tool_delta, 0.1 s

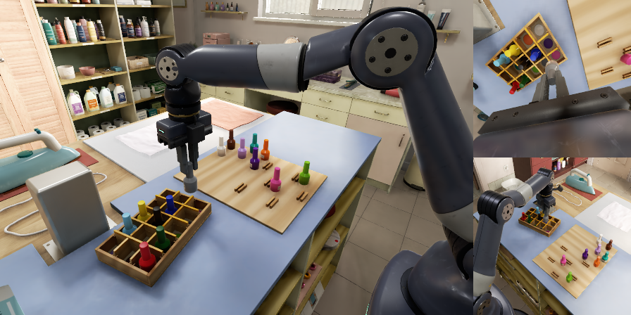R -103 324 505, 0 100 0, 69 0 73, 15. Base. Camera 492, 1 51 86, 100 -2 0

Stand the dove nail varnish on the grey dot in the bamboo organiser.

R489474503500500500485 B500500500
